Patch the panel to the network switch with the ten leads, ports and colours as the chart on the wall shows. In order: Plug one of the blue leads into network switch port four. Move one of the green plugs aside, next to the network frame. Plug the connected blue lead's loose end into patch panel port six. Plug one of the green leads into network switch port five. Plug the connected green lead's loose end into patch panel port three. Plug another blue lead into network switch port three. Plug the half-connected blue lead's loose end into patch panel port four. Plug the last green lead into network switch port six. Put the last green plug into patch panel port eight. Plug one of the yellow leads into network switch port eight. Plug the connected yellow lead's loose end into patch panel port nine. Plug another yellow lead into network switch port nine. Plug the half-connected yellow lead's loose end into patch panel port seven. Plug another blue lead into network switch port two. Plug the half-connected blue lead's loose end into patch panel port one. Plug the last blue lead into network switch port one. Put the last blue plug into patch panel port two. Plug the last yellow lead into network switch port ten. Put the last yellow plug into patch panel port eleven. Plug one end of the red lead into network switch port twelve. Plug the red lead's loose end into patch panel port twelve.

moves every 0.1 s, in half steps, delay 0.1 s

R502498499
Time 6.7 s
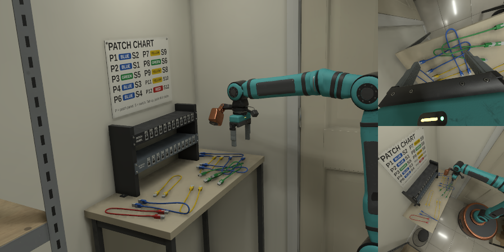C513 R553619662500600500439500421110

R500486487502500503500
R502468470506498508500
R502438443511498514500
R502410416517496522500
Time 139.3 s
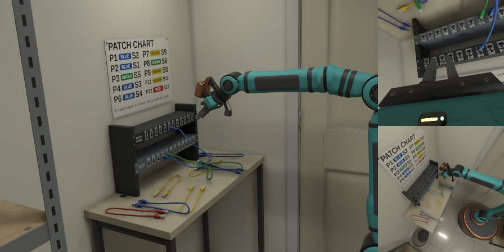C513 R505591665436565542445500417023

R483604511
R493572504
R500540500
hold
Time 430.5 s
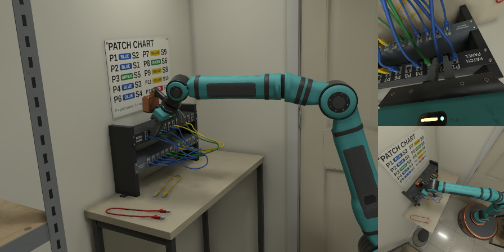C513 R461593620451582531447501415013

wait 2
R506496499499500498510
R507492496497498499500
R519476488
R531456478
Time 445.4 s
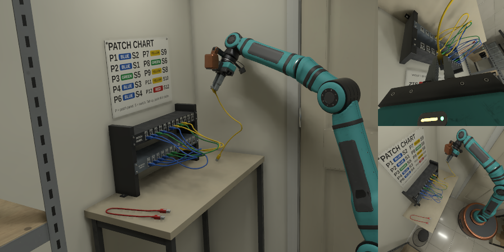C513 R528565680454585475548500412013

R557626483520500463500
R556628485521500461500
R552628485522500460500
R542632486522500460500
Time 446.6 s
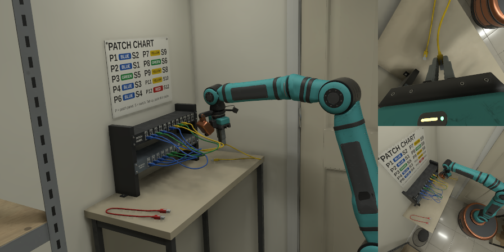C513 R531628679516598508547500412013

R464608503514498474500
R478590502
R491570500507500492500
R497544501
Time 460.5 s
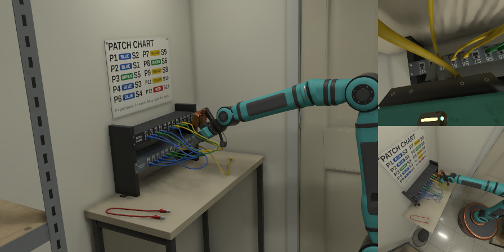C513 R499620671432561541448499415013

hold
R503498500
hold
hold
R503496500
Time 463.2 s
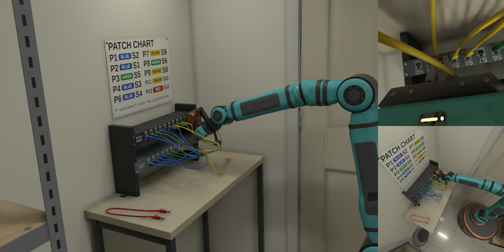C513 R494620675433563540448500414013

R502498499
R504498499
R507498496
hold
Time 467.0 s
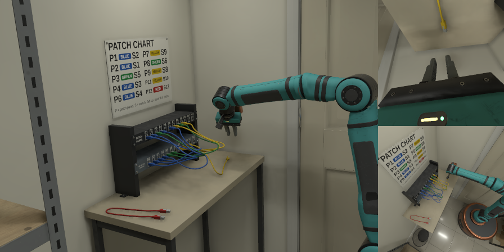C513 R548617691521585549409499541023

hold
hold
hold
R492522495507494507497
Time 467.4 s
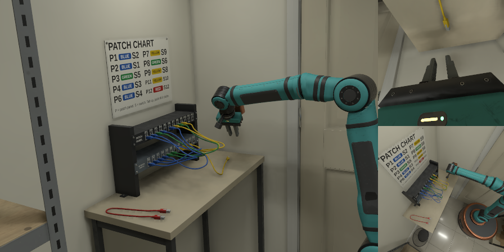C513 R549617691523585548410500544023

R484550494515486516497
R470588491524476527500
R461612491529470536500
R464618498525474532500
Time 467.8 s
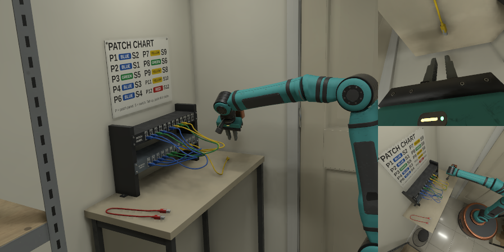C513 R546625691513582556408489537020

R471608509516482523500
R480586514
R488564516
R494538511
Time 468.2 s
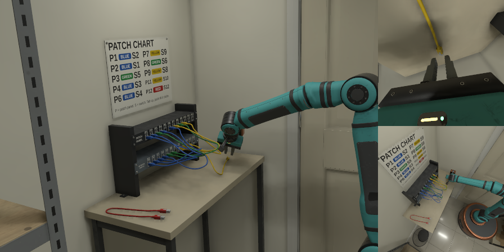C513 R541642692498577564407475527020

R498520505501498502480
hold
hold
R500498500500500500500
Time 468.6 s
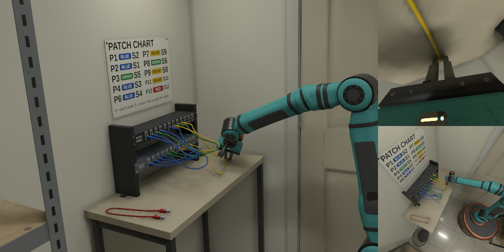C513 R540646693496577564407474526013

hold
hold
hold
R502474499
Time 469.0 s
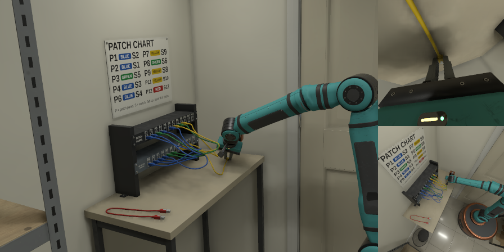C513 R540646693496577564407474526013

R500446500500496500500
R497410497498484496500
R489386494498468494500
R479370491498446490500
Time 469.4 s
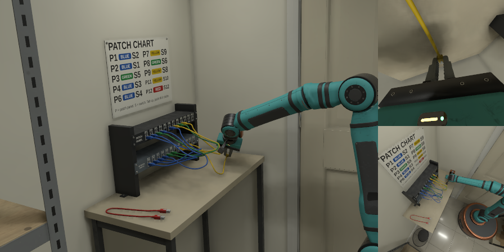C513 R540638693494577563406475522013

R473364488497428486500
R467362486498416484500
R465360485499410484500
R459358484503404482500
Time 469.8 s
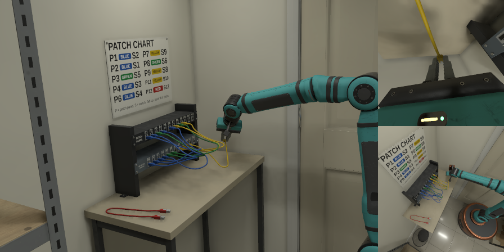C513 R535617692478580556402483486013

R451358480505402482500
R433376469508404483500
R409406457507414486500
R390438446507426490500
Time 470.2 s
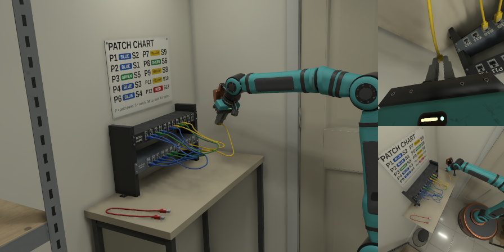C513 R527596688461582542421494439013

R379466440507440493500
R390492448504456495500
R412514462503470497500
R442524478
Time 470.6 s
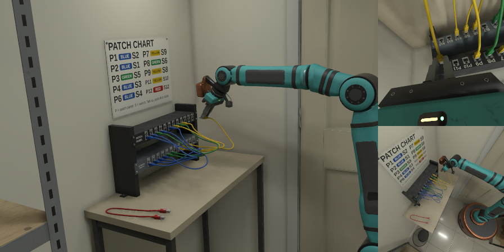C513 R509591680453582532444499417013

R468518487
hold
R498502497
hold
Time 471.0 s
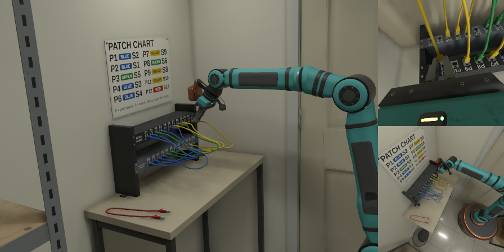C513 R504594678452582529448500415013

hold
hold
R500496500501500502500
R494492502505500506500
R491488505506500511500
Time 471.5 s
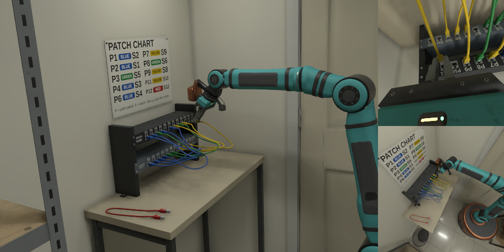C513 R503594679451582530448500415013

R491488505506500511500
R491492505
R491496505
R489498506
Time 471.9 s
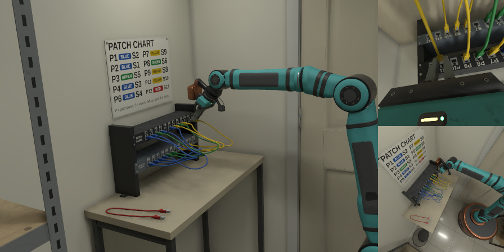C513 R502593679447579532448500415013

R488498507
R488496507
R489496506
R491498505
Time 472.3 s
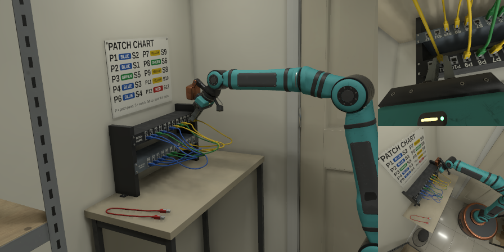C513 R500593681447579532448500415013

hold
hold
hold
R494498505
R488498507
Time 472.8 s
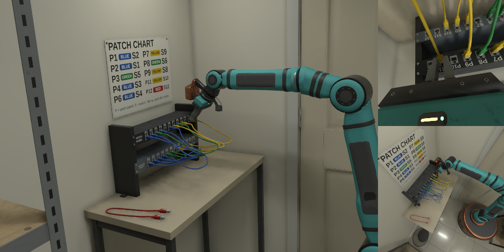C513 R499593681448579532448500415013

R485498510
R483498511
hold
hold
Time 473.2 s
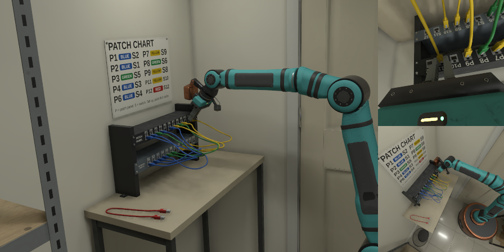C513 R498593682448580531448499415013

R495498504
R500498500
R503498497
R506498498
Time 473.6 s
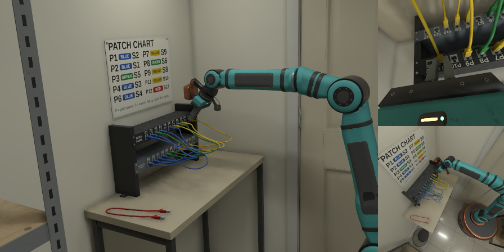C513 R498593682448579531448499415013

hold
R506498498
hold
hold
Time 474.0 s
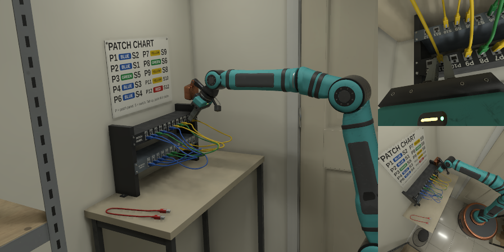C513 R498593682447578532448499415013

R503496497500500500500
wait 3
R503496497500500500510
hold
hold
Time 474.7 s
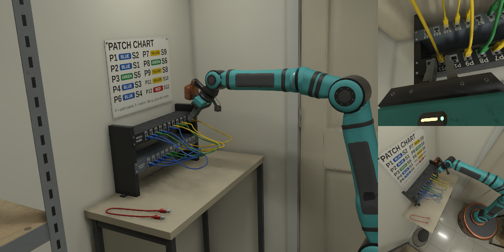C513 R498593682447578532448499415023

hold
R507492497
R520474486499500498500
R526456466497504497500
R515446429497514493500
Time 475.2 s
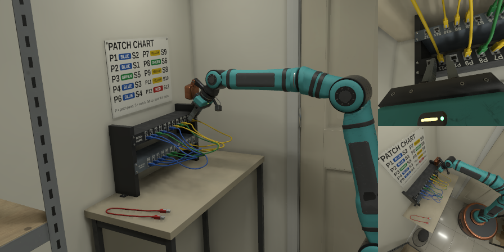C513 R500591681447579532448499415023

R491450394493526488495
R461466363490538485500
R438480346487546482500
R426490337483552483500
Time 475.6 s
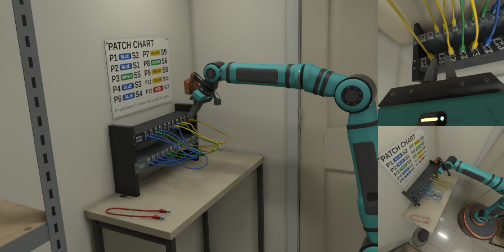C513 R498584665457583535436499423018

R422492333481552483500
R422494331480552484500
R421494332479552485500
R421496332478552487500
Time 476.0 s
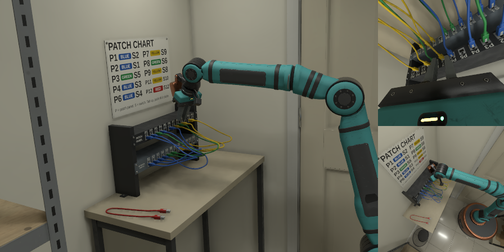C513 R485584639475590536417499444018

R420496331477552488500
R420496331474552489500
R420496330474552491500
R421496332473552492500
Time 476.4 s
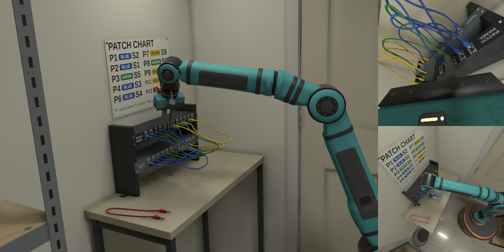C513 R472583612490595530405499469018

R422496332473552494500
R420496331472552496500
R419500333472552498500
R415508337472552500500
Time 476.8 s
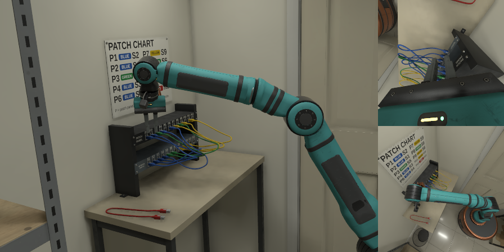C513 R459583586499598518400499498018

R407526350472548501500
R398558381476544503500
R391590422480534503500
R393620471486524503500
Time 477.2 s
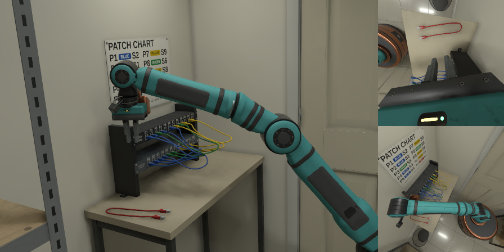C513 R444588564501600505403500524018

R399636509
R406646535494506502500
R414648547
R428648545
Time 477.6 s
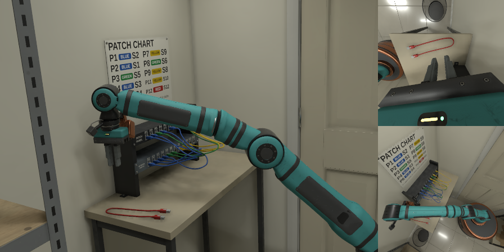C513 R428609564501600501405500531018

R446638535
R471616520
R489584510
R499548504
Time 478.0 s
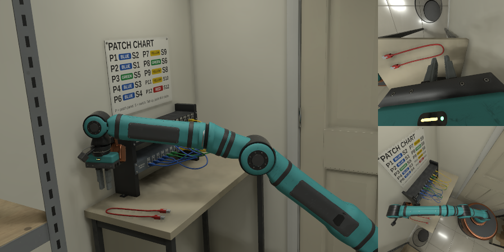C513 R419631569501600500405501531018

hold
hold
hold
hold
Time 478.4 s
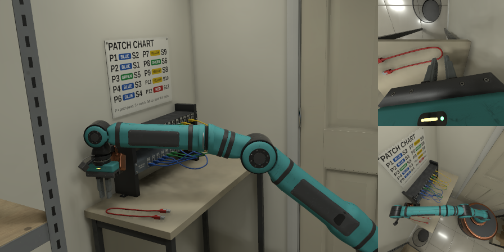C513 R419635570500600500405500531018

hold
hold
hold
R503494501
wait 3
R503520501
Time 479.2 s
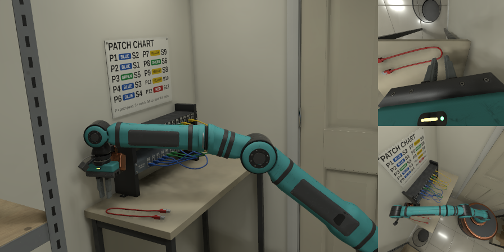C513 R419635570500600500405500531018

R501544502
R499562503
R499562503
R499544503
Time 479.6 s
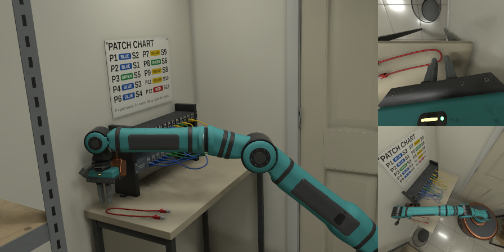C513 R418643570500600500405500531018

hold
R503506501
hold
hold
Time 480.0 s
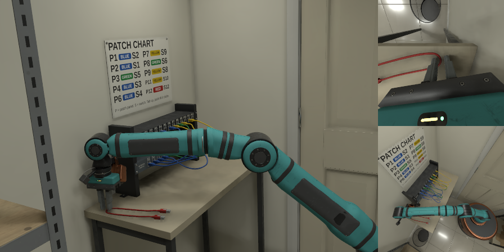C513 R418646570500600500405500531018

hold
R503500501
R503504501
R503508501
R502510499
hold
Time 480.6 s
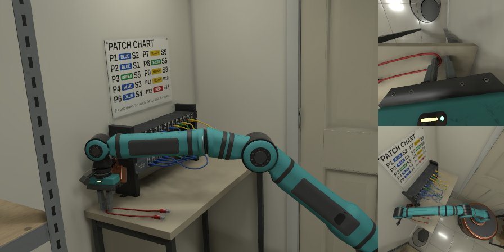C513 R418648570500600500405500531018

R504502499
hold
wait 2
R503500501500500500497
hold
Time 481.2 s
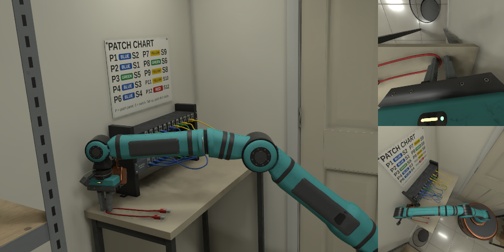C513 R418648570500600500405500531018

hold
R502500499500500500497
hold
R502500499500500500497
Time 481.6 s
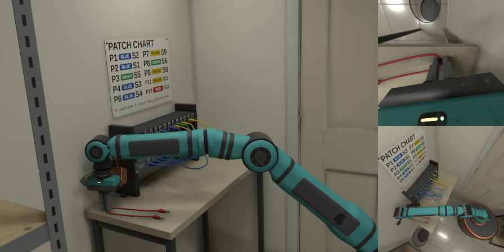C513 R418648570500600500405500531011

hold
R503500501500500500497
hold
hold
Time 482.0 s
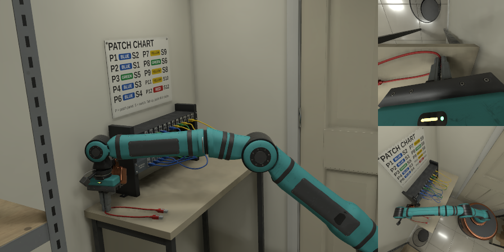C513 R418648570500600500405500531005

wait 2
R504494499500500500508
R506486498
R509470497
R514452498
R520432496500498500500
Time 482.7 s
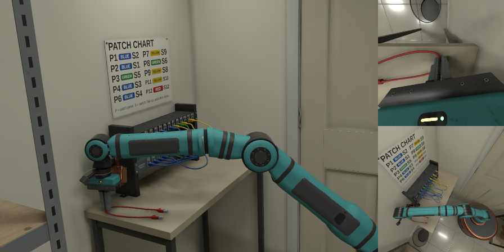C513 R419645570500600500405500531005

R524418496
R534402493500496500500
R543390490500492500500
R556378486500490500500
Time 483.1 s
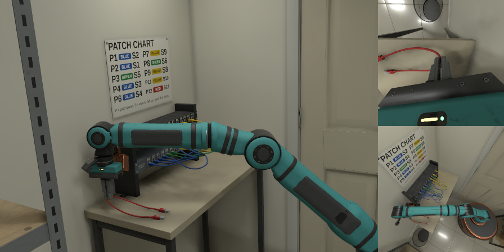C513 R423632569500600500404500529005

R569372485500486500500
R580370483500482500500
R590370482500478500500
R597374482500472500500
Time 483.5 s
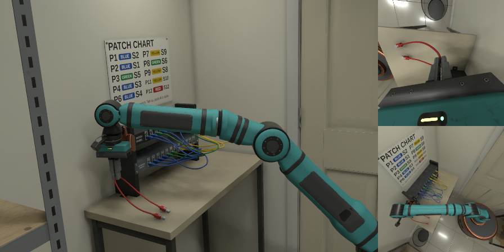C513 R434612566500600500402500521005

R601380485500464500500
R600392491500452500500
R594402496500442500500
R582416503500430500500
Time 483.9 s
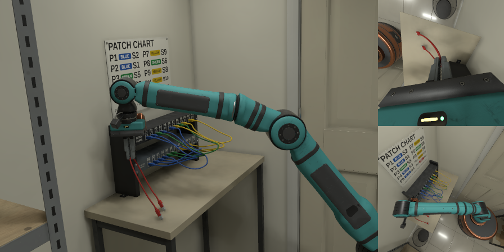C513 R449595565500600500400500497005

R572430510500420500500
R556444519500410500500
R545458527500400500500
R532472535500394500500
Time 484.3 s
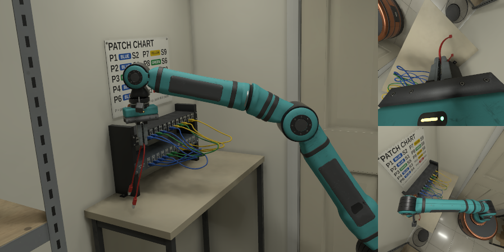C513 R459585567500600500412500453005

R522482539500390500500
R516488542500388500500
R513490541500388500500
R509494540500392500500
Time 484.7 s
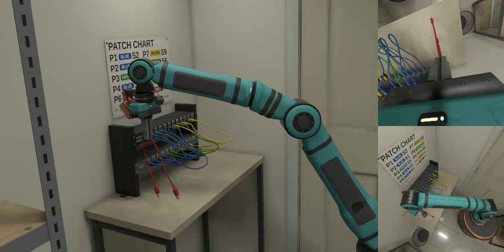C513 R461584573500600500454500411005

R508494538500398500500
R508494535500410500500
R508494531500420500500
R508496526500434500500
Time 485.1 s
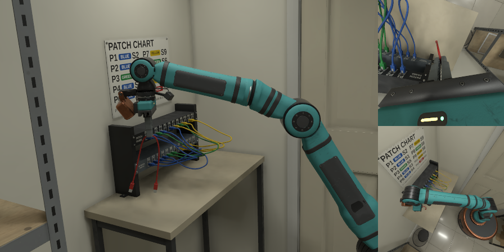C513 R462583579500600500505500400005

R507496520500448500500
R506496515500464500500
R504496509500476500500
R505496505500486500500
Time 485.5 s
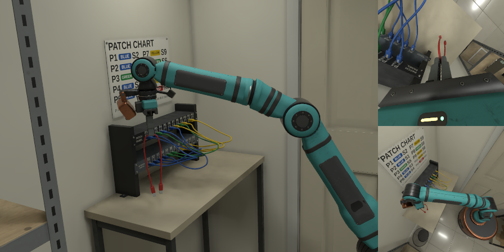C513 R463583581500600500528500404005

hold
hold
hold
hold
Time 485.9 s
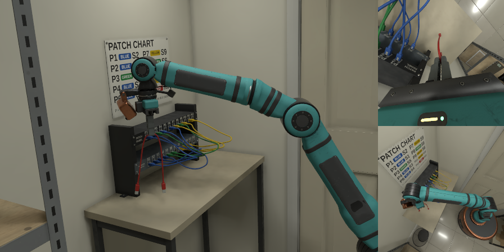C513 R463583582500600500531500405005

R506514489
R510532476499498502500
R514548463
R520554452
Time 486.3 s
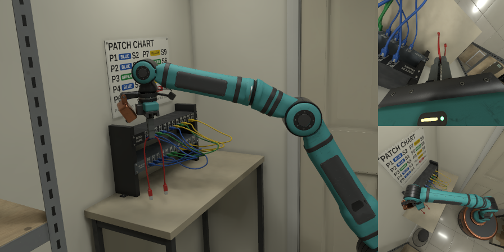C513 R464587579500600500532500405005

R528554431
R534554412
R540554395500500500500
R541554385
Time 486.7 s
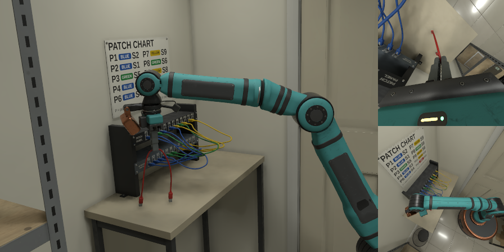C513 R468596566500600500532500405005

R541562385
R540572389
R540582395
R537590403
